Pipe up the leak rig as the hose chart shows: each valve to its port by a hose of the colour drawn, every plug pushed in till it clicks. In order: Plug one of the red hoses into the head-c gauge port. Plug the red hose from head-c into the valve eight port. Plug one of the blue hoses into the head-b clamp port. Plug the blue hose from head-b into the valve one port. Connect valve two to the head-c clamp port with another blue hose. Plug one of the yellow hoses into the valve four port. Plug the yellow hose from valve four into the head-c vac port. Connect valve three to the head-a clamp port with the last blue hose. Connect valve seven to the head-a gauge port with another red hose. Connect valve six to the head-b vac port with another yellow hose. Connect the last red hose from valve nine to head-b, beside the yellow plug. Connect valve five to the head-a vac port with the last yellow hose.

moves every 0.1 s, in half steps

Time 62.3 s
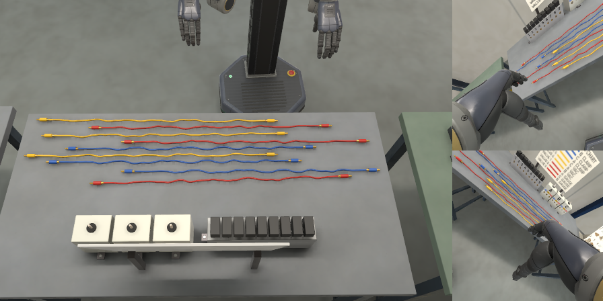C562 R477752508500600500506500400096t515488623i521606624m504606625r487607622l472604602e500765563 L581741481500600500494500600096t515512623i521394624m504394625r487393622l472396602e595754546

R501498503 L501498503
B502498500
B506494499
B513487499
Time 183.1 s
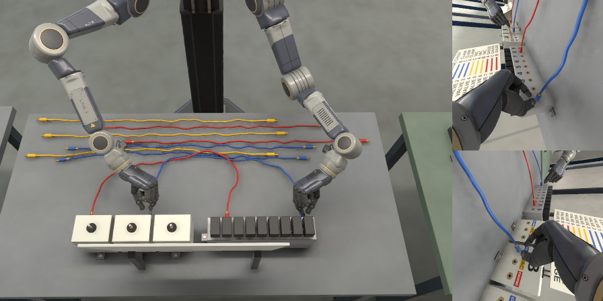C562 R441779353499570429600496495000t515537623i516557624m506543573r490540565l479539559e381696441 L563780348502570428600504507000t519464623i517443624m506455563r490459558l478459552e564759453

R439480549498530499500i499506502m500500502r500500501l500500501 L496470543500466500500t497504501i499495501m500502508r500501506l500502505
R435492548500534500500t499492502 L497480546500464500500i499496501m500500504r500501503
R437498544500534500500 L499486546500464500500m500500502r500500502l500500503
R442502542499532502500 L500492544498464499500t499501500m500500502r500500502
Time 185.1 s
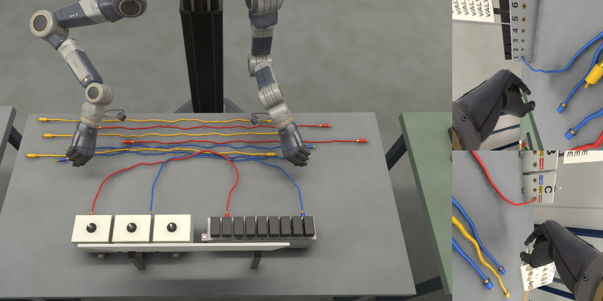C562 R379783393431568476528495404007t515531624i515563625m506543575r490540566l479539560e358733491 L568781392571568484518505598007t515469624i515437625m506456575r490460566l479461560e536782494

R446524537500522500500 L506522540501472498500
R460516527500514500500 L504520531500482500500
R477510518 L504516525
R491502509 L504508514500498500500
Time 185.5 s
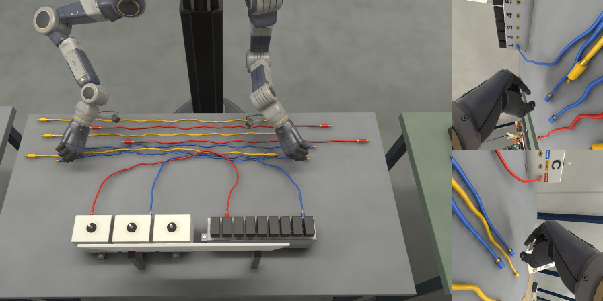C562 R368788400428568486515495401007t515531624i515563625m506543575r490540566l479539560e359734498 L568786401573568496501505600007t515469624i515437625m506456575r490460566l479461560e535782499

hold
hold
hold
hold
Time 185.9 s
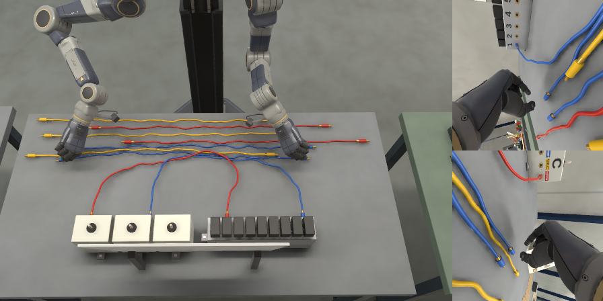C562 R367788401428568486515495401007t515531624i515563625m506543575r490540566l479539560e358734498 L569787401573568497500505600007t515469624i515437625m506456575r490460566l479461560e535782500

hold
R502498501
L502500501
hold
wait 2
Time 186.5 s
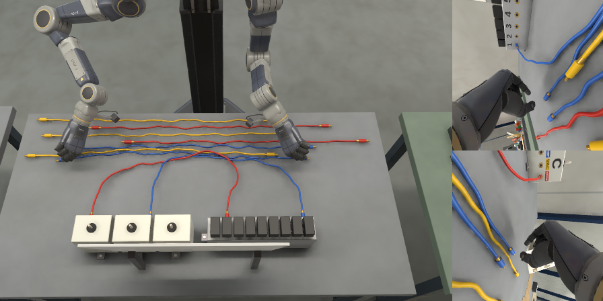C562 R367788401428568486515495401007t515531624i515563625m506543575r490540566l479539560e358734498 L569787401573568497500504600007t515469624i515437625m506456575r490460566l479461560e535782499

Re506516506
Re523548520
Re538572532
R501498503e547576530
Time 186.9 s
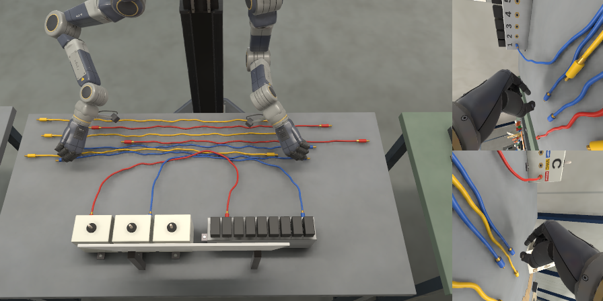C562 R367788401428568486515495401007t515531624i515563625m506543575r490540566l479539560e363743502 L569787401573568497500505600007t515469624i515437625m506456575r490460566l479461560e535782499

Re552574526
Re558572522
Re562570516
Re568566512
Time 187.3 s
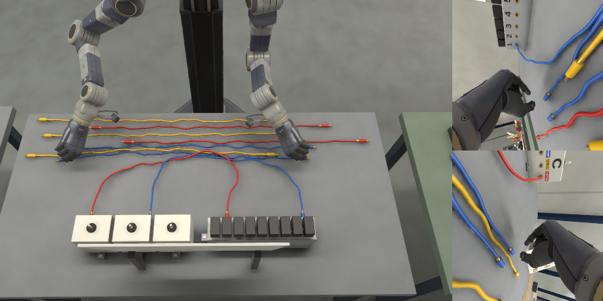C562 R367788401428568486515496401007t515531624i515563625m506543575r490540566l479539560e375759507 L569787401573568497500504600007t515469624i515437625m506456575r490460566l479461560e535782500

Re571562507
Re575556502
Re577552498
Re578546492
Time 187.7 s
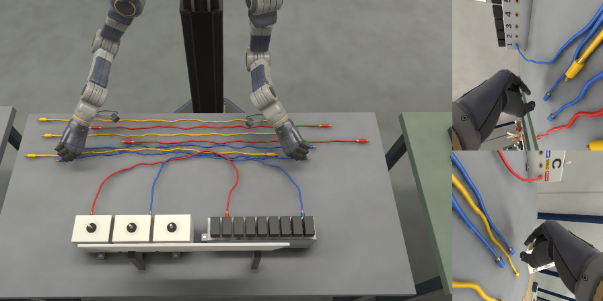C562 R367788401428568486515495401007t515531624i515563625m506543575r490540566l479539560e391771508 L569787401573568497500505600007t515469624i515437625m506456575r490460566l479461560e535782499

Re580540489 L501500503
Re579534484
Re573526482
Re553516486
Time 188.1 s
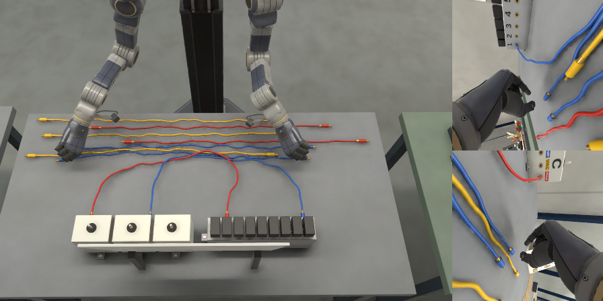C562 R367788401428568486515495401007t515531624i515563625m506543575r490540566l479539560e408779505 L569787401573568497500505600007t515469624i515437625m506456575r490460566l479461560e535782500

hold
hold
hold
Re505502497
Re520506492
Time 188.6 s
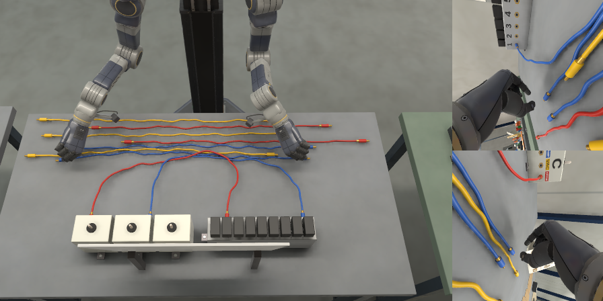C562 R367788401428568486515495401007t515531624i515563625m506543575r490540566l479539560e411780504 L569787401573568497500505600007t515469624i515437625m506456575r490460566l479461560e535782500

Re529508489
Re529506489
hold
hold
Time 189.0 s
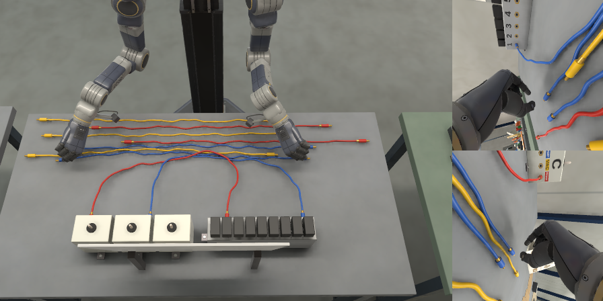C562 R367788400428568486515495401007t515531624i515563625m506543575r490540566l479539560e417781502 L569787401573568497500505600007t515469624i515437625m506456575r490460566l479461560e535782500

hold
Re507500498
hold
hold
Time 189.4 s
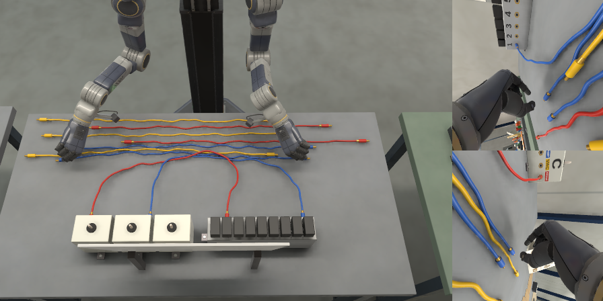C562 R367788401428568486515495401007t515531624i515563625m506543575r490540566l479539560e418781502 L569787401573568497500505600007t515469624i515437625m506456575r490460566l479461560e535782500

R491502501 L499508502500502500500
R479506499500498500500 L499520504
R467510497500496500500 L498532506500504500500
R459512497500494500500 L496540505502506501500
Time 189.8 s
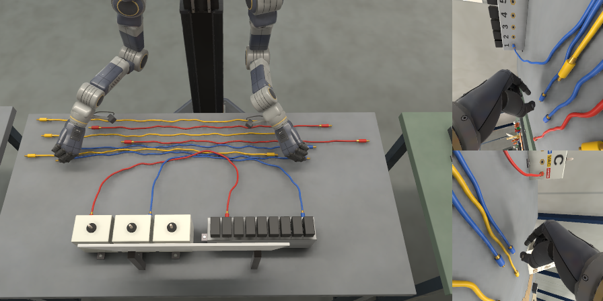C562 R363789400428568485516496401007t515531624i515563625m506543575r490540566l479539560e415780502 L568791401573568495502504600007t515469624i515437625m506456575r490460566l479461560e534782502

R455516496 L499540504
R459520497499498502500 L499534504
R473526497499498502500 L499524502
R487528500 L501516503
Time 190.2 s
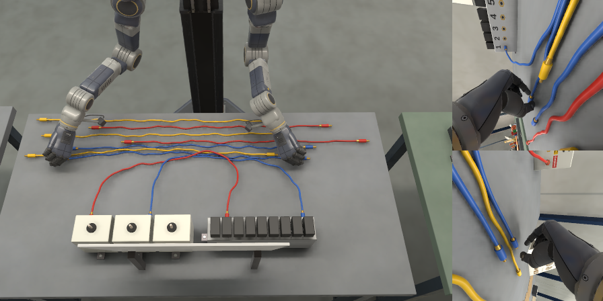C562 R355794399428568484518496402007t515531624i515563625m506543575r490540566l479539560e410779502 L568798401573568495504504600007t514469624i515437625m506456575r490460566l479461560e533781505

R498522499 L501510503
R504514501 Lt502501501
R505506504
R506502506 Lt503501501
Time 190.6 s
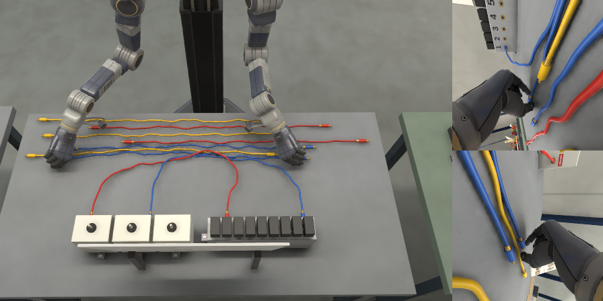C562 R354798399428568483519496402007t514531624i515563625m506543575r490540566l479539560e412780503 L568798401573568494504504600007t513469624i515437625m506456575r490460566l479461560e533781505

R510500508
R518500508t502499501 Lt504501501
R531500508e543508497
R539500509t503499501e557510494 Lt505501501
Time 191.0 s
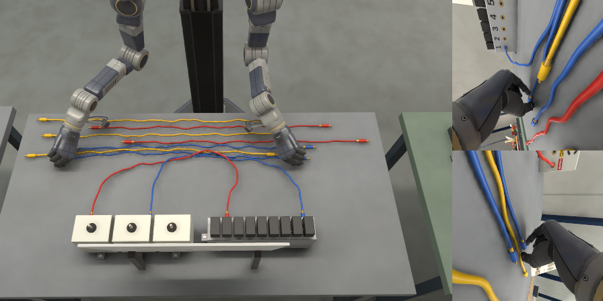C562 R357798400428568483519496402007t513531624i515563626m506543575r490540566l479539560e418781503 L568798401573568494504504600007t513469624i515437625m506456575r490460566l479461560e533781505

R537500508t504500500e552506494
R529500508e539502498 Lt506502500
R518504504t505500500e522500499
R508508503e511500499 Lt507502500
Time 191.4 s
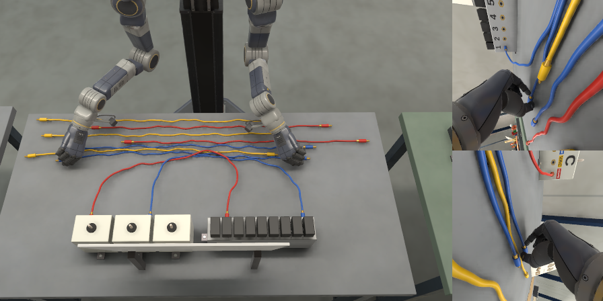C562 R363798402428567483519496402007t513531624i515563626m506543575r490540566l479539560e426782502 L568798401573568494504504600007t513469624i515437625m506456575r490460566l479461560e533781505

R504508501e504500499
Rt506500500e503500499 Lt507502501
Lt508502501
hold
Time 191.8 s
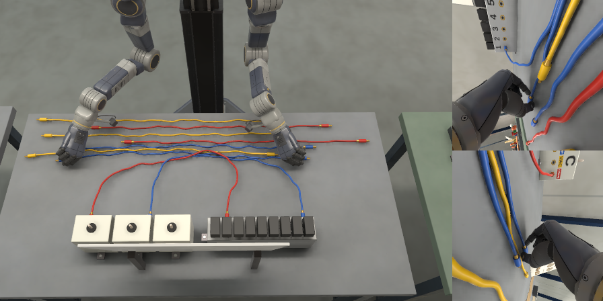C562 R364798402428567483519496402007t513531624i515563626m506543575r490540566l479539560e427782502 L568798401573568494504504600007t513469624i515437625m506456575r490460566l479461560e533781505

Rt505504501i501495500 Lt505497501i500504500
Rt503504500 Lt503496500i501505500
Rt502505500i501494500 Lt502495500i501506500
Rt502507499i501492499 Lt502493500i501507500
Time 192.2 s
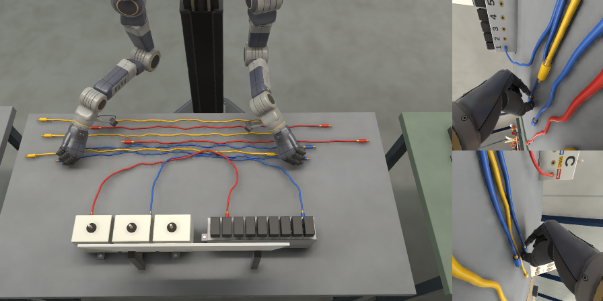C562 R364798402428567483519495402004t513533625i515562626m506543575r490540566l479539560e427782502 L568798401573568494504504600004t513467625i515439626m506456575r490460566l479461560e533781505

Rt502506500i501491499 Li501508500
Rt502501500 Lt502498500i501504499
Rt502504499i501492498m500500499 Lt502494498i501508497m500500499r500500499l500500499
Rt502508497i502488496m500500497r500500497l500500497 Lt503490496i502512495m500500497r500500497l501500497
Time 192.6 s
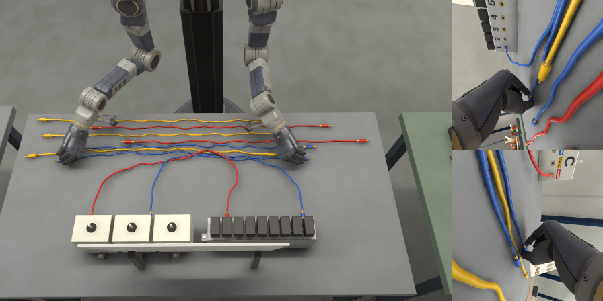C562 R364798401428567483519495402001t513535625i515560627m506543575r490540566l479539560e427782502 L568798401573568494504505600001t513465625i515442627m506456575r490460566l478461560e533781505

Rt502510496i502487495l501500497
R501508503t502511497i502485495m500500497r500500497 L503508503502500501500t503489496i502510495m500500497r500500497l501499497
R506504500503496499500m500500497r500500497l501501497 L506504500502502501500m500500497r500500497l501499497
R512496496502492501500t502509498m500500497 L511498493503504499500
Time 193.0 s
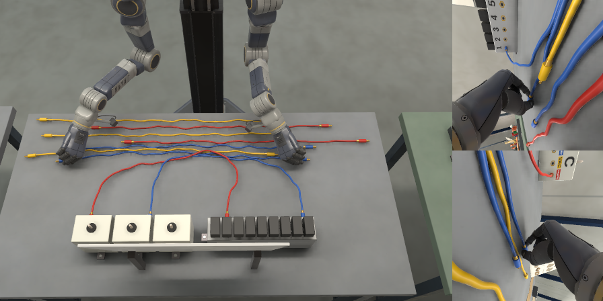C562 R364798401428567483519495402000t514537624i515559627m507544571r490540563l479539557e427782502 L568798401573568493505505600001t514464624i516442626m506456571r490460563l479461556e533781505

R523488489501486504500t502510497m500500497r500500497 L515486480501510496500t502491497m500500497r500500497l500500498
R530478478500480506500t502510497i502490497m500500497r500500497l500500498 L519478468500518494500t501492498i501509498m500500497r500500497l500500498
R539478473498472506500t501507498i501493498m500500497r500501498 L517480461498528493500t501495499i501506499m500500497
R542484470499466504500t501506498i501494498m500501498l500501499 L513486456497534495500r500499499l500499499
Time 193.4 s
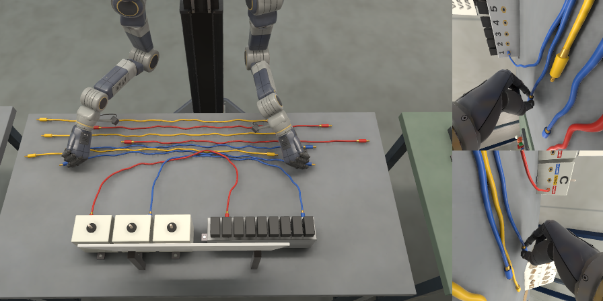C562 R370795396429564472534496406001t514535625i516558626m507544567r490540559l479540553e426782502 L571795394575565484518503598002t514466624i516442626m507456567r490460559l479460553e533782502

R542490468499464504500t501508498i501493498r499502500 L509488454499536497500i501505498l500499501
R543492466499464504500m500500501r499501501l500500501 L505490453499536497500t501492498i501506498
R543492466497464501500t501509498i501492498 L504490451497536497500t501491498i501507498
R541492465497464501500t502510497i502491497m500499500 L504490451497536497500t501491497i501508497m500500499r500499499l500500499
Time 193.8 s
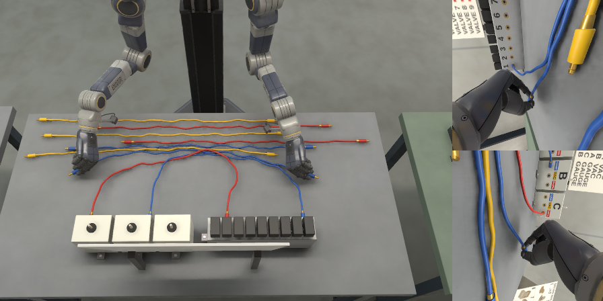C562 R380793388438562453558497419001t514535625i516558626m507544567r490541559l478541554e417781502 L573793382569563464544504590001t514465624i516442626m507456566r490459559l479459554e536782495

R540492467497464501500t502510497i502490497m500500499r500501499l500500499 L502488450497534497500t501491497i501510496m500500498
R540492467497462501500t502507498i501493498 L500488449497532497500t501490497i501511496m500499498r499499498l500499498
R543492466497462501500t501507498l501500500 L496484448496532494500i502510497m500499498
R546488463495464503500m500500501r500500501 L492478449494532494500r500499498
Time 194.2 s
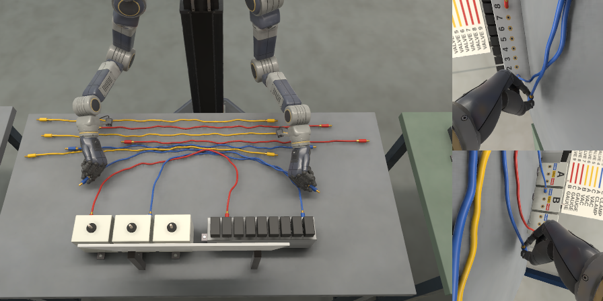C562 R388791380450561438576497435001t514535625i516558627m507544566r490542559l478540553e403777500 L572790372561560449562504578001t514465624i516442626m507455564r490458557l478459552e541781487

R549478461492464504500 L485472455492532493500m500500499r500499499l500500499
R551472462490466505500 L479470461490534492500t501491498i501509497
R552478463492470504500 L472478470492536493500t501494499i501506498m500501500r500500501l501500500
R553488461496474501500 L467486478495536496500t501495499m500501502r500501502l501501502
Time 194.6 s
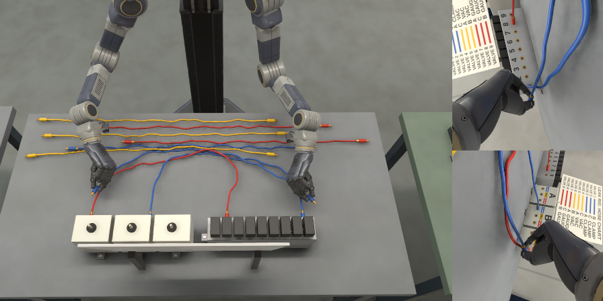C562 R401787370468556424591497459001t514535625i516558627m507544567r490542560l479540554e391772493 L567784360547553430582504558002t514465625i516442626m507455563r490457556l478458551e547779480

R554496459498478499500 L461494485498536499500i501505498m500501503r500501503
R552504458503482499500 L458498488500538500500m500500503l500501502
R548510457504486499500 L458506488502536501500r500501502e529486476
R544510458503488499500t501508498i502491498 L460512487505530504500
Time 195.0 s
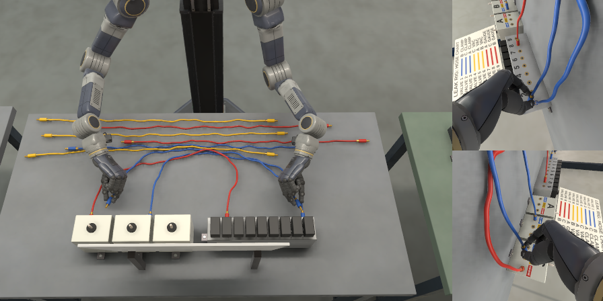C562 R412787360479557421596497472001t514535625i516558627m507544567r490542560l479540554e386767481 L557784356527553419594504533002t514465625i516442626m507456567r490458559l478460554e552776476

R531506464501492498500t501509497i502490497 L472518484507522504500
R518500472501496498500t501510497i502489497m500500499r500500499l500500499 L482518484508514503500
R508498484500498500500t501509497i501491497m500500498r500500498l500501499 L493514489506506502500
R503498492t501507498i500494498m500500499r500500499 L498506493504502501500
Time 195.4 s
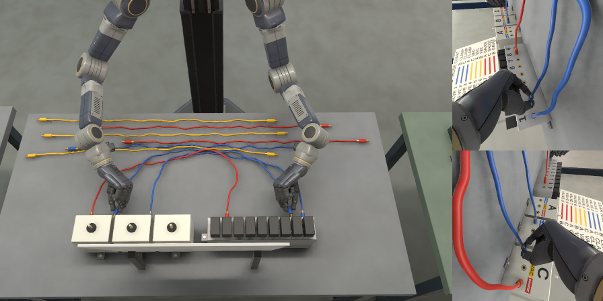C562 R417789353483558420597496476001t514535625i517558627m507544566r490542559l478541553e386764473 L553788353516557420597504523002t514465625i516442626m507456567r490459560l478460554e555773470

Rm500500501r500500501l500500501
Lm500501501l501500501
Ri501493498 L499500502
hold
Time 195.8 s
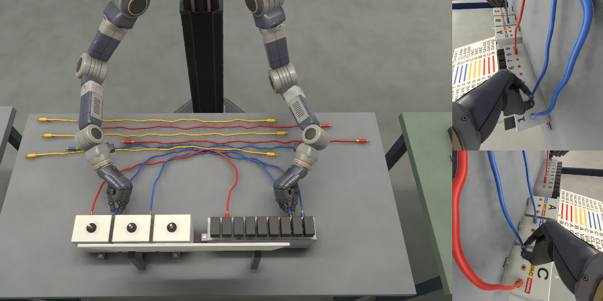C562 R417788352483558420597496476001t514535625i516558627m507544567r490542560l478541554e386763473 L552788352516558420597504523001t514465625i516442626m507456568r490459560l479460554e555773470

hold
L501498503
R499500502
hold
hold
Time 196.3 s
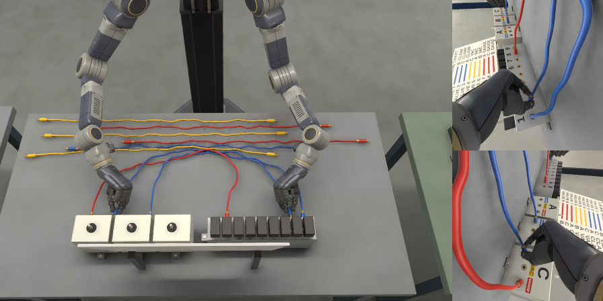C562 R417789352483558420597496476001t514535625i516558627m507544567r490542560l478541554e386764473 L552789352516558420597504523001t514465625i516442626m507457568r490459560l479460555e555773470

hold
R497498501502492501500t501509497i501491497 L504496499504506499500t500493497i500507498
R494498500506484500500 L508492496508512501500m500499499r500499499l500500499
R491496497506480500500m500500499r500500499l501500499 L508492494510516501500t501492498i501508498m500499498
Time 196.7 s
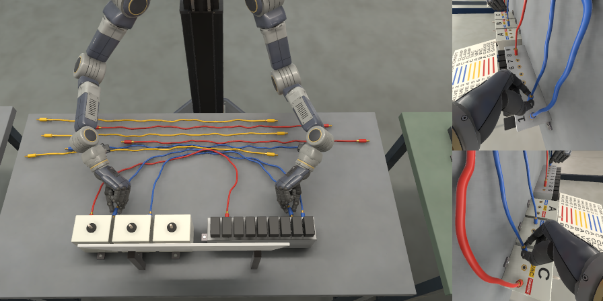C562 R416789352489560421599497484001t514535624i516558626m507544567r490542560l478541554e385762471 L553788351511561422598504517001t514465624i516441626m507456567r490459560l479460554e557771467

R492496493506482500500 L506496494510516501500t501493498r500499498
R497496491504488499500 L504496493506510500500
R499496491504494499500 L501496490l500499499
R496492492511494499500 L503496492506506500500
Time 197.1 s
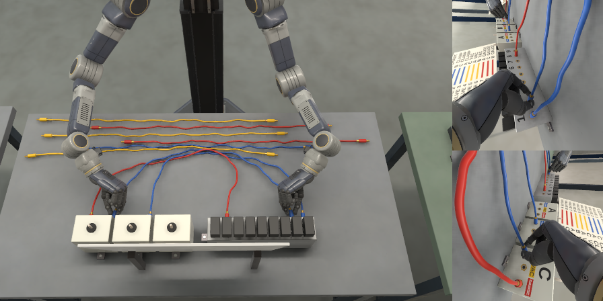C562 R416788350496563423600497492001t514535624i516558626m507544566r490542559l479541553e384758466 L554788349506565424599503510001t514464624i516441626m507456566r490458558l478459553e560767462

R496490492517492499500 L504494493508508501500
R496490492520490498500 L506492494508508501500t500493498i501509497m500500499
R496490492518492497500 L506494494508506501500t500491498i501510497r500500499l500500499
R498492493t501510497i502490497m500500499r500500499 L504496493t500490497i501512496m500500498r500499498
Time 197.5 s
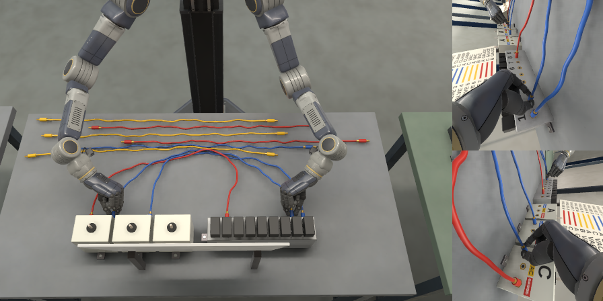C562 R415787348501573432600496498001t514536624i516558626m507544566r490542559l479541553e383751458 L554787348501570428600503505001t515464624i516442626m507456565r490458558l478459552e563762457

R499496496t501511497i502489496m500500498r500501498l500501499 L503498492t501488496i502513495
R497498497500500500500t500512497i502487496m500501497 Lt501487496i503514495l500500499
Rt500514496i502486495r500501498l500501498 Lt501486495i503516494m500499499
Rt500515495i502485495
